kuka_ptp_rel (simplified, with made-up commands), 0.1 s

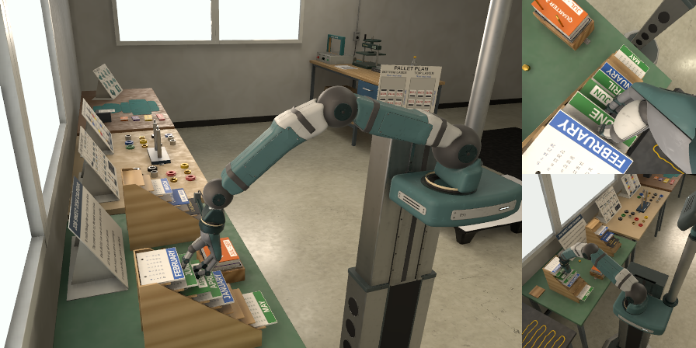R joints 102 66 68 35 172, -94 -674 1069, -7 -75 -66, 2 66 -75, 14, tips 15 32 124, 21 62 126, 4 62 125. Torso joints 918. Base. Camera 884 -831 1750, -87 32 -38, 33 94 2

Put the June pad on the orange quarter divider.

PTP_REL {A1 0.00, A2 -0.06, A3 0.11, A4 -0.06, A5 0.00}
GRIP(6.2)
SET_thumb({thumb_x 0.0, thumb_y 2.1, thumb_z 0.0})
SET_index({index_x 0.0, index_y -2.5, index_z 0.0})
SET_middle({middle_x 0.0, middle_y -2.5, middle_z 0.0})
